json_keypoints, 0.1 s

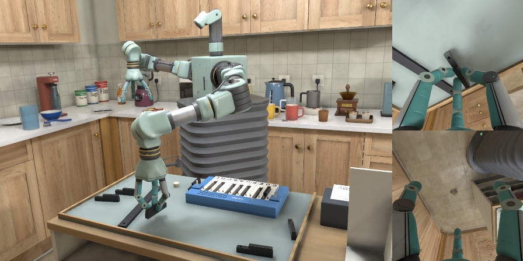R 375 -252 276, 0 0 -100, 0 100 0, 142, tips 0 -82 147, 71 41 147, -71 41 147. L 462 562 61, 0 0 -100, -63 77 0, 13, tips 0 16 146, 12 -7 145, -12 -7 145. Base. Camera 618 1487 505, -30 -93 -23, -95 32 -4
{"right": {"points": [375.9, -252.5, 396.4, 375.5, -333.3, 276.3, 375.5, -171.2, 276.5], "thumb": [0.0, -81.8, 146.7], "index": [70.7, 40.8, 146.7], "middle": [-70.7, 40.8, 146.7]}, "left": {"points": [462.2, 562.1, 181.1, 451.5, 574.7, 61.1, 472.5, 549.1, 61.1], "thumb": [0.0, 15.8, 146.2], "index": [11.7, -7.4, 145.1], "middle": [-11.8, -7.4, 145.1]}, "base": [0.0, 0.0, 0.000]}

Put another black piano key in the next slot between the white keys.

{"right": {"points": [374.5, -252.1, 397.0, 374.2, -333.0, 276.9, 374.3, -170.9, 277.1]}, "left": {"points": [402.6, 566.8, 191.7, 399.2, 573.3, 71.5, 403.7, 553.8, 72.0], "thumb": [0.0, 10.9, 143.9], "index": [10.4, -3.8, 144.0], "middle": [-10.5, -3.8, 144.0]}}
